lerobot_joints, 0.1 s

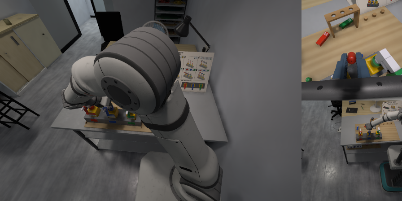R joints -69 25 108 -53 65 121, 388 395 1007, 66 -32 -68, -39 -92 6, 17. Torso joints 463. Base. Camera -1 158 1489, 62 7 -78, 11 -99 0
{"j1.pos": -68.7, "j2.pos": 24.8, "j3.pos": 107.6, "j4.pos": -53.2, "j5.pos": 65.4, "j6.pos": 121.2, "grip.pos": 15, "t1.pos": 463.5, "forward.pos": 0.0, "left.pos": 0.0, "turn_left.pos": 0.0}

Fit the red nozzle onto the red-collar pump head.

{"j1.pos": -79.1, "j2.pos": 29.5, "j3.pos": 106.7, "j4.pos": -64.7, "j5.pos": 74.2, "j6.pos": 132.5, "grip.pos": 0, "t1.pos": 463.4, "forward.pos": -0.1, "left.pos": 0.0, "turn_left.pos": 0.0}
